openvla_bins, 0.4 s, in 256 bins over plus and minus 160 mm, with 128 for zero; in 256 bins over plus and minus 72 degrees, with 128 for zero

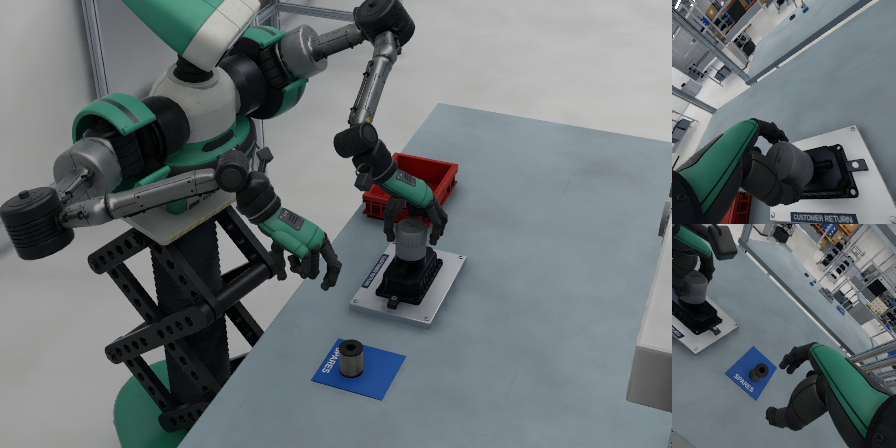R -52 86 1611, 1 83 55, 97 13 -21, 60, tips 15 9 124, 24 84 125, 6 84 125, -10 40 66, -21 39 60. L 143 22 1848, 2 83 56, -100 -2 7, 63, tips 15 -8 125, 24 -86 126, 6 -86 126, -10 -41 65, -22 -40 59. Base. Camera 1151, -2 -84 -55

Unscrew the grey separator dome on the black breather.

128 128 128 128 128 128 158 128 128 128 128 128 128 128 128 128 128 128 128 128 128 128 127 129 129 130 193 172 168 128 128 128 128 128 128 128 128 128 128 129 128 128 128 129 128 128 128
